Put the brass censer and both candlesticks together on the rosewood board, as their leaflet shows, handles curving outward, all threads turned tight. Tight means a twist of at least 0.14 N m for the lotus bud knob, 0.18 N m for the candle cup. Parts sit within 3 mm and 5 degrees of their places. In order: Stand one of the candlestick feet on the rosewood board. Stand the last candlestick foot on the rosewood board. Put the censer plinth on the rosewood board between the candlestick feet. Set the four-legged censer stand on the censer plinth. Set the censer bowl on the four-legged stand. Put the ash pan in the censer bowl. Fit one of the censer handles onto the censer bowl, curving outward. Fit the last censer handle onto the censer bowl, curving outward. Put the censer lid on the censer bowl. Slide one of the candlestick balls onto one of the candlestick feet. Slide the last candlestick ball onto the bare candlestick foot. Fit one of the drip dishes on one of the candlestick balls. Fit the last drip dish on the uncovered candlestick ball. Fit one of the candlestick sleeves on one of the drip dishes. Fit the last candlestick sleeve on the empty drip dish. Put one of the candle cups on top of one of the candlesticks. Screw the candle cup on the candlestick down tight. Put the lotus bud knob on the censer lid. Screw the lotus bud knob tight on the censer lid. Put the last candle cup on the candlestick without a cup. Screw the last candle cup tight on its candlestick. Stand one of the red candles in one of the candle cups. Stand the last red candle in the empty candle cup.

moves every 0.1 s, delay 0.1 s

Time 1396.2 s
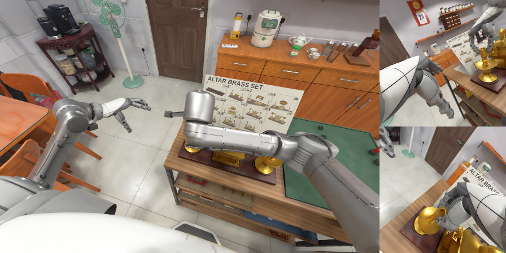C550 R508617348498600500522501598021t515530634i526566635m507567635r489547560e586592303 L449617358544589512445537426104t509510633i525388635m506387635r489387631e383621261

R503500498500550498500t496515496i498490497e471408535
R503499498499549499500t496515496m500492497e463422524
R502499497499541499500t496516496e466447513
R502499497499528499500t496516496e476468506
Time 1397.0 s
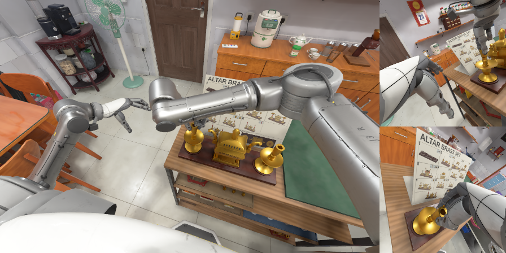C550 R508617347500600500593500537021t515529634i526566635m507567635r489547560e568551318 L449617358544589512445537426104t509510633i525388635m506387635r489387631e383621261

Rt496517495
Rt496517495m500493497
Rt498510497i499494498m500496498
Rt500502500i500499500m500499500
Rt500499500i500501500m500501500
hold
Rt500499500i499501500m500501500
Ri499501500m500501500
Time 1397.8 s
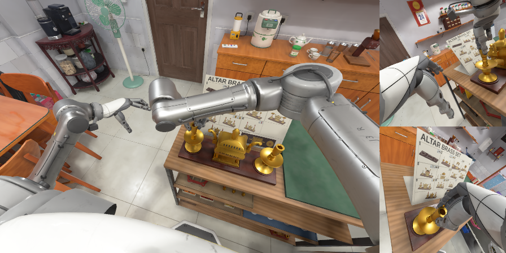C550 R508617347500600500593500537024t515527634i527568636m507568635r489547560e568552318 L449617358544589512445537426104t509510633i525388635m506387635r489387631e383621261

Rt500497500i500503500m500504500
Rt500497500
hold
Rt500501500i500503500m500503500r500498504
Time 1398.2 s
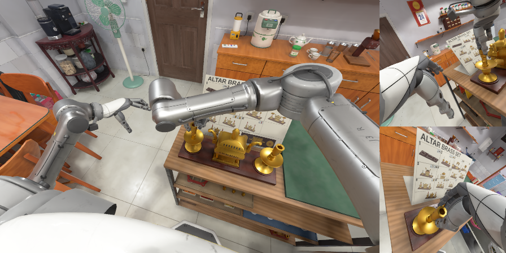C550 R508617347501600500593500537031t514525634i527571636m507571635r489547560e568552318 L449617358544589512445538426104t509510633i525388635m506387635r489387631e383621261

R501499499500495500500t500502500i499502500r500499505e499488501
R500499499500484501500t500503500i499502500r500499506e504468501
R501499499500470501500r500499506e511459499
R502498500500456500500r500499505e523467497
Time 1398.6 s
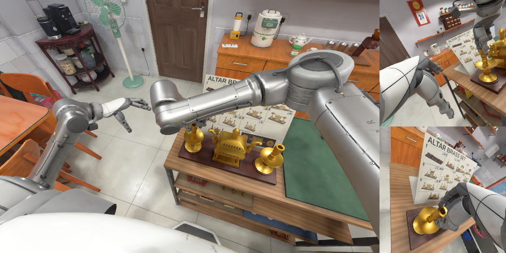C550 R508617348500600500586500552031t515527634i526574636m507574635r489545566e569545318 L449617358544589512445538426104t509510633i525388635m506387635r489387631e383621261

R501498500500447500500r500498504 Le500499501
R501499500500444501500r500499502e543486491
R501500499500443501500
R500498500500443501500e550492485
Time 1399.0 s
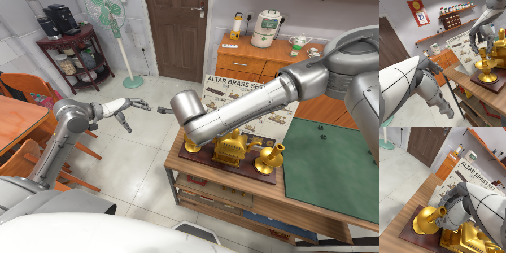C550 R508617348501600500526500597031t515527634i526574636m507574635r489543571e581534316 L449617358544589512445538426104t509510633i525388635m506387635r489387631e383621261

R500499499500443502500
R499499499499444502500e539489484
R500499499499444502500
R499499498500443502500e499464493
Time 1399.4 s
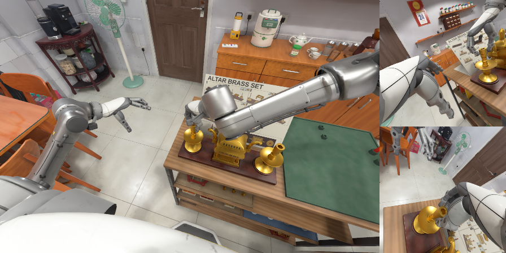C550 R507617348502600499446502584031t515527634i526574636m507574635r489543571e598530310 L448617358544589512445538426104t509510633i525388635m506387635r489387631e382621261

R498499498500444502500
R498498500500447502500
R499496501500450502500e414446502
R499495501500449501500e424476504
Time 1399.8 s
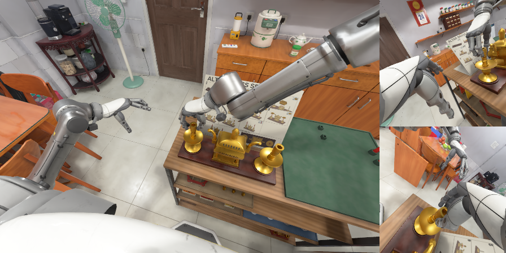C550 R506617348500600501401500511032t514526634i526574636m507574635r489543571e578504309 L448617358544589512445537426104t509510633i525388635m506387635r489387631e383621261

R501497498499445500500e452510510
R503500497498443499500e476534515
R504501497499443499500t501503499e486545517
R502501497499444499500e486551516
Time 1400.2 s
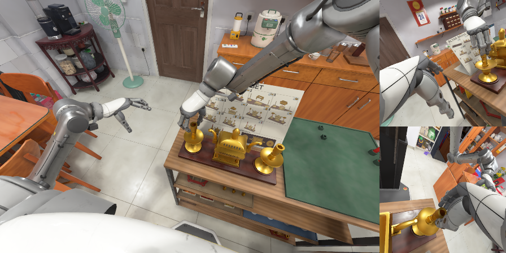C550 R506616348499600501418500443033t514525635i526574636m507574635r489543571e566508312 L449617358544589512444537426104t509510633i525388635m506387635r489387631e383621261

R500500497499444498500t501504499e481553514
R500500498500444498500e474550511
R501500498500444499500e467535505
R501501497499444499500
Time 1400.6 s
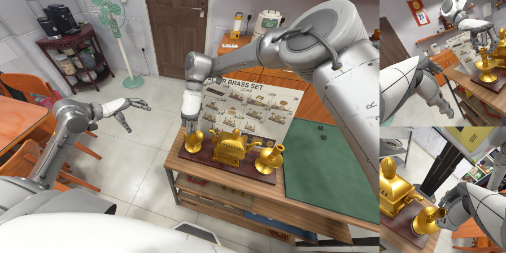C550 R507617347499600501486501401031t515527634i526574636m507574635r489543571e560527317 L448617358544589512445537426104t509510633i525388635m506387635r489387631e383620260

R501500497500443498500
R501499497500443498500t500503500e470502496
R501499497500443499500e485505499
R501500499500444499500
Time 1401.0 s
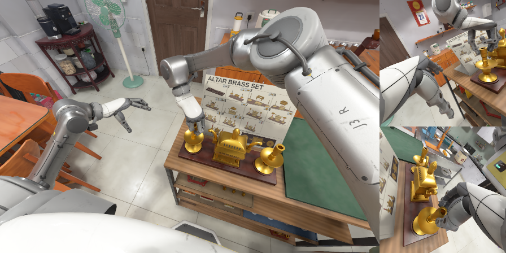C550 R508617347499600500564500423030t515527634i526574636m507574635r489543571e548529316 L449617358544589512445538426104t509510633i525388635m506387635r489387631e383620261

R502499500501444499500
R501499499501443499500
R500498499500444500500
R500499499500453500500
